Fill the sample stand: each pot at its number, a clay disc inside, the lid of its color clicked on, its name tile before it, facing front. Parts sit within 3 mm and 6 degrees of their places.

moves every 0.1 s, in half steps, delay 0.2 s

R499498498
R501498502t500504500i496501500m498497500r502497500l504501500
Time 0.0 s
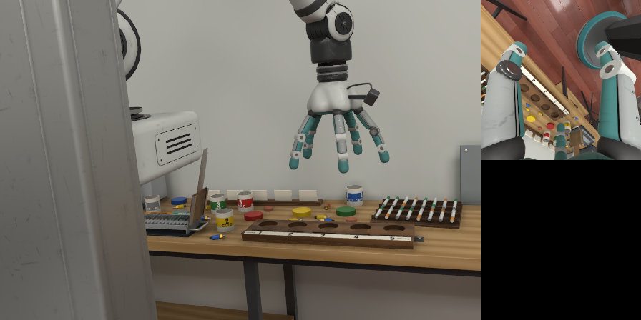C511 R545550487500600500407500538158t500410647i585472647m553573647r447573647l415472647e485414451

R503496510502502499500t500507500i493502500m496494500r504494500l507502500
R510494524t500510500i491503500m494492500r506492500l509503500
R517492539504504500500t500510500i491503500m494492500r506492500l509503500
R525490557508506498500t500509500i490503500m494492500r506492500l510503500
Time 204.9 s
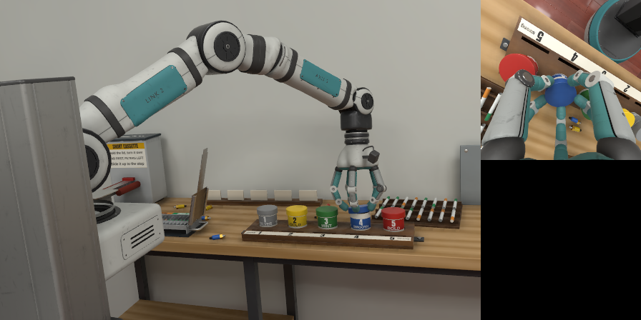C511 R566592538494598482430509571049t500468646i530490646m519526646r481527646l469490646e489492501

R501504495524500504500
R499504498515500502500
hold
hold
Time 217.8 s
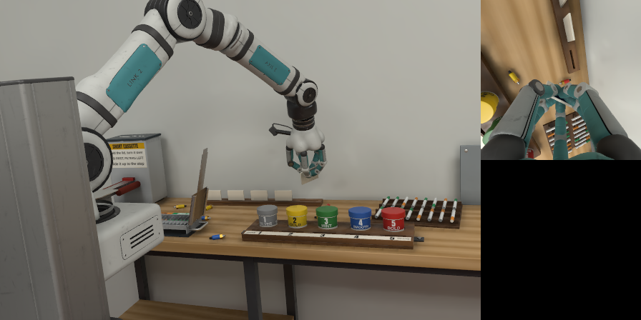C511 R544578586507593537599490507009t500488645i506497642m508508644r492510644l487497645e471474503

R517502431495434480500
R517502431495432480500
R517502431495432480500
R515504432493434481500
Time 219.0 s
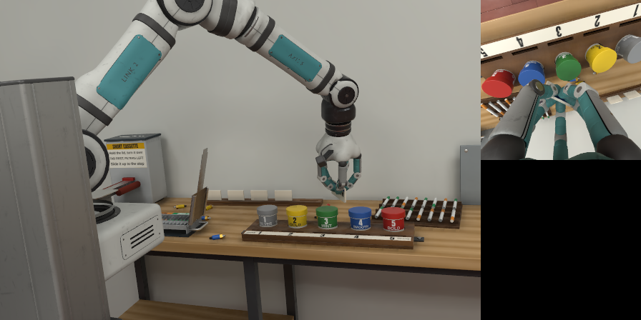C511 R555581541499596527490473596009t500488645i506497642m508508644r492510644l487498645e476470486

R515532437494442483500
R512542458495450484500
R506546480497460488500
R501538495498476492500
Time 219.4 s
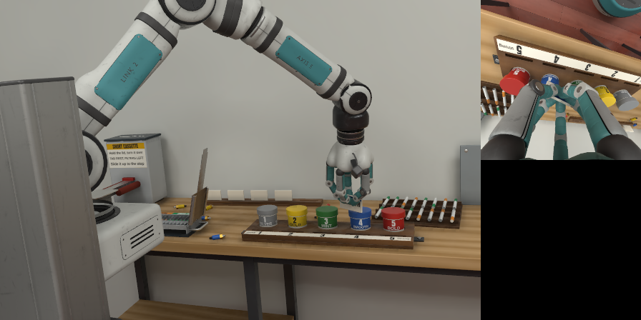C511 R559585526500597523444481581009t500488645i506497642m508508644r492510644l487498644e478470481

R499526498500488496500t500507495i494503496m492493494r507491493l511502493
R498512501t500505497i497502498m494495496r505494495l509501495
R497504499
R497500499499500498500
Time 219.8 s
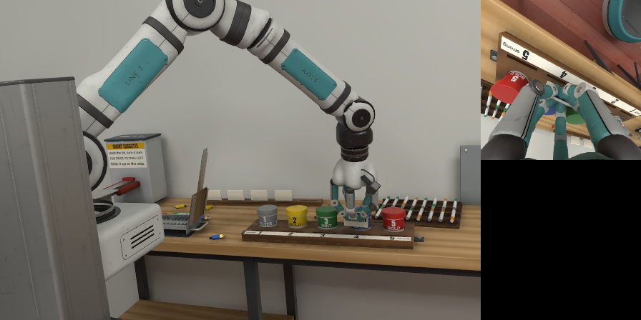C511 R561594524502598522428486568009t500488645i506497642m508508644r492510644l487498645e482473482

hold
hold
hold
R500504500496500500500
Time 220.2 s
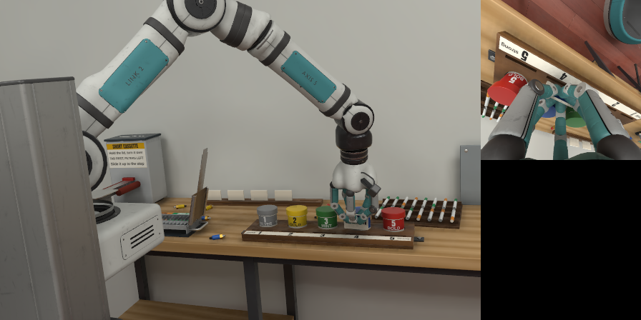C511 R560595524502598521427487567010t500487645i506497642m509509644r491511644l486497645e482474482

R501512502491500501500
R500512500
R497508499498500501500
R498504497
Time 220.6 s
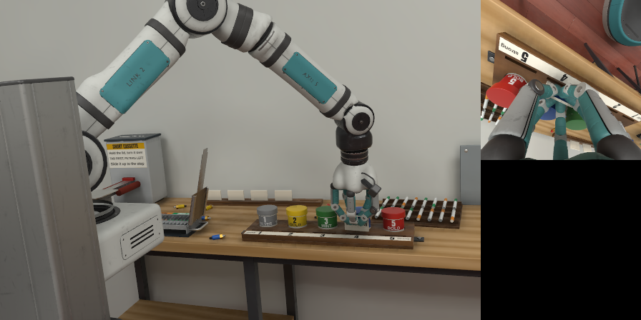C511 R561597524502598518427489568010t500487645i506497642m509509644r491511644l486497645e483475483

R497500495
R499498494
R499498494
R501500497497500499500
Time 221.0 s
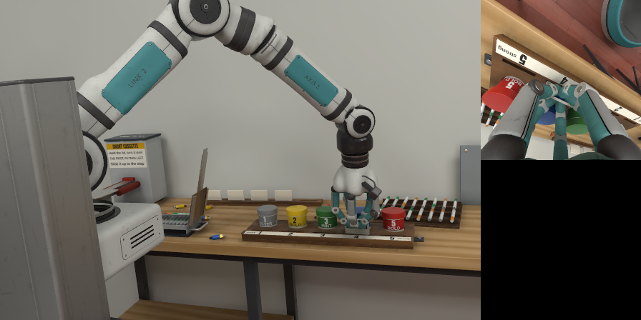C511 R561598523501598517427489568010t500487645i506497642m509509644r491511644l486497645e483476484

R502500499
R498502501501500495500
R497504502505500490500
R495504503504500491500
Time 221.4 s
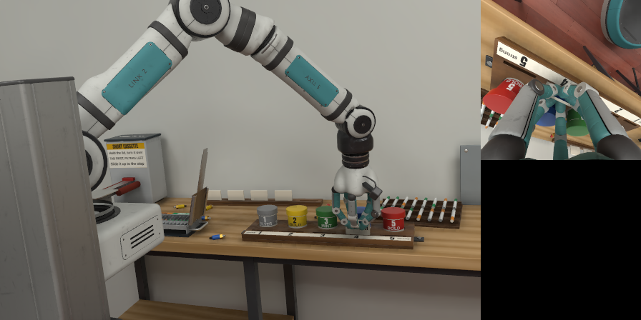C511 R561598523501599516427490568010t500487645i506497642m509509644r492511644l486498645e484476484

R495504503502500492500
R497502502
hold
hold
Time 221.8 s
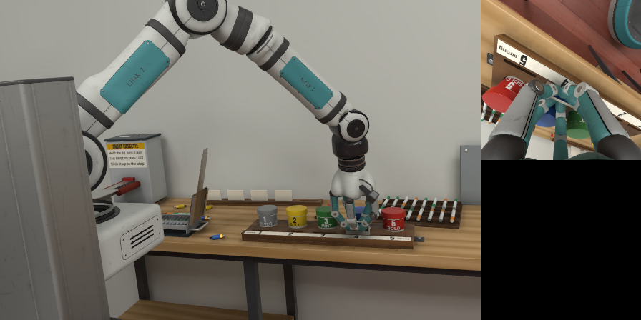C511 R561600524508598519427493568010t500487645i506497642m509509644r492511644l486498645e482474484

hold
hold
R497498499
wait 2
R497500499505492497500t500504497i498502498m495496496r505494496l508500495
R499502498511486495500t500501499i503500501m497500499r502498499l503499498
R499500498510490497500t500493502i512497504m503507502r497505502l495497501
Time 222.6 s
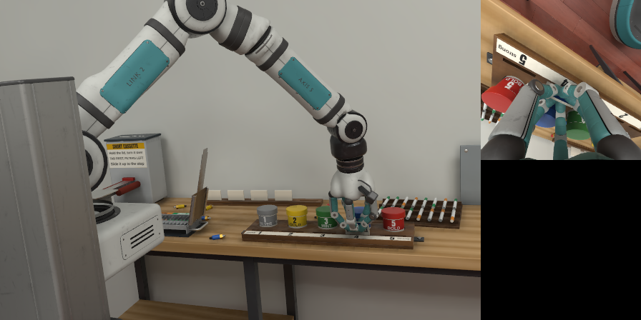C511 R561600524508598519427493568010t500487645i506497642m509509644r492511644l486498645e482474484

Rt500490502i515496504m505510503r495508502l492496502
Rt500489502m505509502r496509502l492495502
Rr497506501
Rt500498500r499502500l498499500
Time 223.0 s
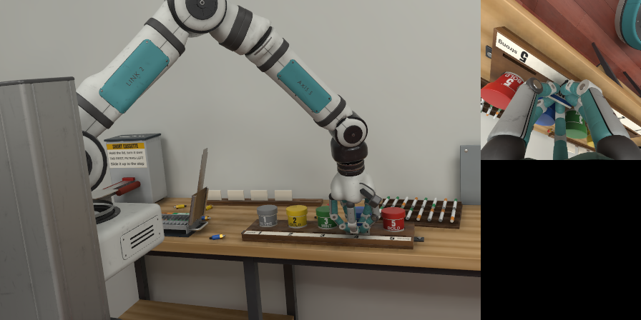C511 R561600524509597525422491562020t500482646i515495645m511514645r488514646l482495646e482474482

Rt500501500
hold
R499496498t500498500i503499500m501502500r499502500l498500500
R499492498
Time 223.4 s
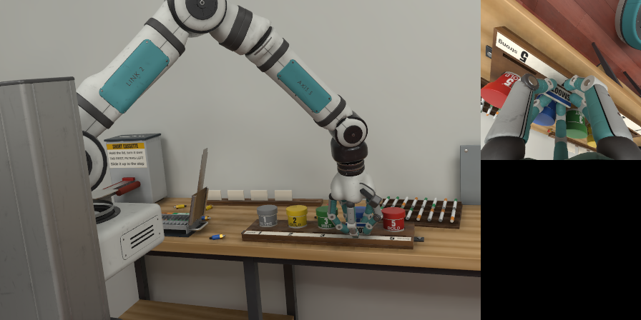C511 R561600524509597525422491562032t500476647i522493646m514519646r486519647l478492646e482474482

R499486498t500498500
R496482498
R496480498l499500500
R496468498501508502500
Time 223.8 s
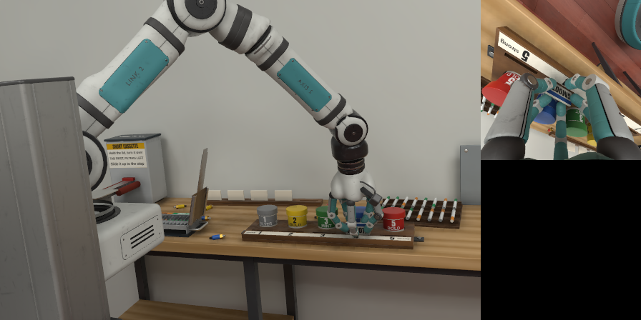C511 R561599524509597525422491562036t500474647i524492646m515521646r485521647l476492646e482473482

R494452501501518506500t500498500i502499500m501502500r499501500l498499500
R487444517503530510500t500496500i504499500m503503500r497503500l496499500
R481446538506542513500
R473454556506552517500r498502500
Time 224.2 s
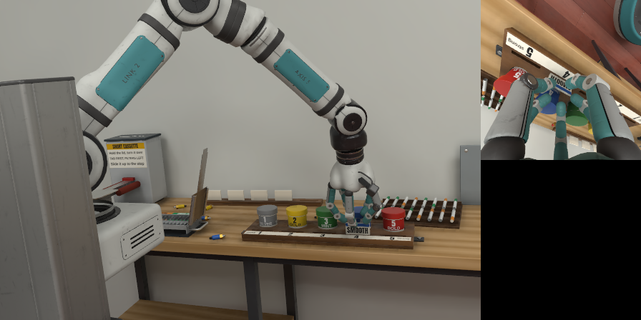C511 R560593524509597525427489567037t500474647i525492646m515521646r485521647l475492646e479470481

R472462569507558519500
R472472573507562519500
R474480572507562519500
R474484569508562521500
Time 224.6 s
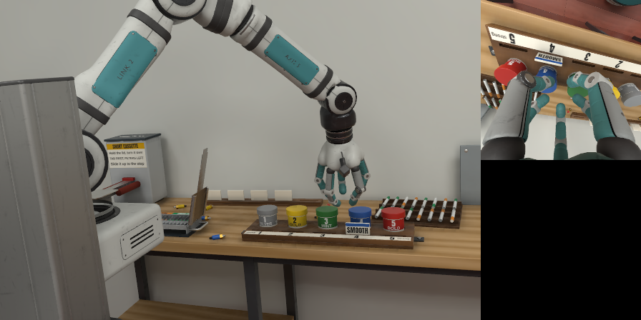C511 R556583535507596526458479588044t500470647i528491646m518524646r482524647l472491646e474467484

R473488568508562521500
R475490567508562521500
R475492567509562518500
R474494565509564518500
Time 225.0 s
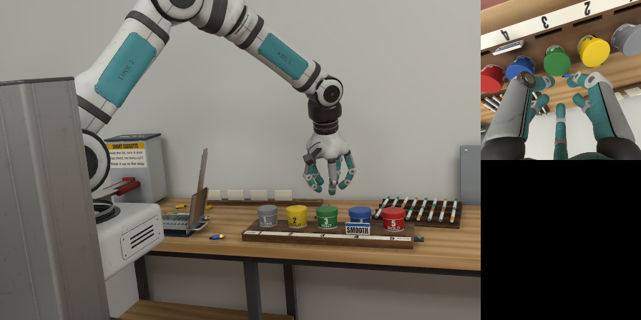C511 R550580551505596528505472596044t500470647i528491646m518524647r482524647l472491647e471468489

R473494563508564521500
R473496563508562521500
R473498563507562519500
R473500563507562519500
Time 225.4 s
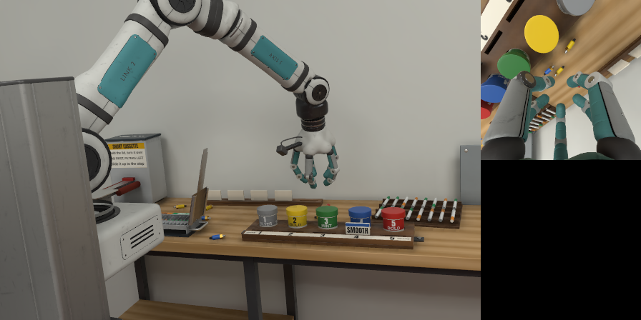C511 R545578566505595531552471580044t500470647i528491646m518524647r482524647l472491647e470469494

R473500563509562518500
R473502563510562520500
R471504564510562520500
R470508565507562519500
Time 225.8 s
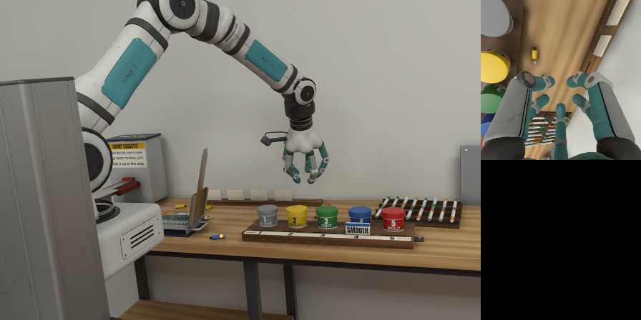C511 R539579580506594533586478546044t500470647i528491646m518524647r482524647l472491647e468471500

R469508568507562519500
R467510569508562521500
R468516571510562520500
R471522572509560518500
